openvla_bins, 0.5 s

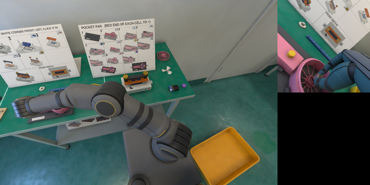R -426 54 620, -1 49 87, -20 -85 48, 1, tips 14 30 104, 14 50 106, 6 38 54. Base. Camera 600, 0 -54 -84

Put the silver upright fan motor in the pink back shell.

128 133 136 129 128 128 0 128 128 128 128 128 128 128 128 128 128 128 128
